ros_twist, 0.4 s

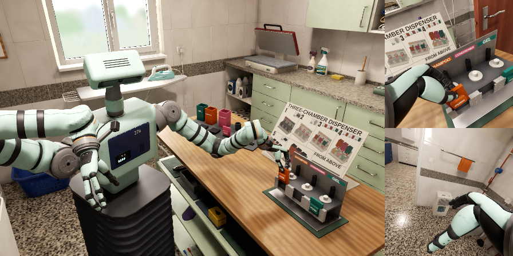R 349 -261 339, 43 20 -88, 59 -80 11, 81, tips 13 -10 103, 18 89 104, 3 90 105. L 535 391 138, 40 -18 -90, -40 -92 1, 3, tips 13 -31 105, 17 -46 105, 4 -46 106. Base. Camera 853 -535 760, -59 69 -43, 77 64 -3

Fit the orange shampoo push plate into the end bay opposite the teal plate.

right_twist: {linear: {x: 0.001, y: -0.001, z: -0.001}, angular: {x: 0.00, y: 0.00, z: 0.00}}
right_gripper: {position: 0.081}
right_thumb: {thumb_x: 0.000, thumb_y: 0.000, thumb_z: 0.000}
right_index: {index_x: 0.000, index_y: 0.000, index_z: 0.000}
right_middle: {middle_x: 0.000, middle_y: 0.000, middle_z: 0.000}
left_twist: {linear: {x: 0.013, y: -0.008, z: -0.011}, angular: {x: 0.08, y: 0.21, z: 0.00}}
left_gripper: {position: 0.000}
left_thumb: {thumb_x: 0.000, thumb_y: 0.000, thumb_z: 0.000}
left_index: {index_x: 0.000, index_y: 0.000, index_z: 0.000}
left_middle: {middle_x: 0.000, middle_y: 0.000, middle_z: 0.000}
cmd_vel: {linear: {x: 0.000, y: 0.000}, angular: {z: 0.000}}
